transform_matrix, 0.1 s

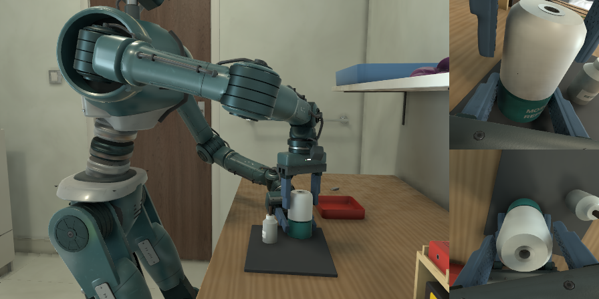R 447 -37 873, 0 0 -100, -86 -51 0, 70. L 446 -34 811, 26 -90 -33, -96 -28 0, 57. Base. Camera 376 -945 1129, -12 98 -14, 99 12 0
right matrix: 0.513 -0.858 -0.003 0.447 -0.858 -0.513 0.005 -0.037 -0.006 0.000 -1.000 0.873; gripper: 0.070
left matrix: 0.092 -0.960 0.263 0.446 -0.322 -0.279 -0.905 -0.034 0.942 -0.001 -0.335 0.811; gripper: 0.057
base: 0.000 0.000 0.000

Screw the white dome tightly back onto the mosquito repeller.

right matrix: 0.808 -0.590 -0.004 0.446 -0.590 -0.808 0.004 -0.036 -0.006 0.000 -1.000 0.874
left matrix: 0.091 -0.961 0.263 0.446 -0.323 -0.278 -0.905 -0.035 0.942 -0.002 -0.335 0.811; gripper: 0.048
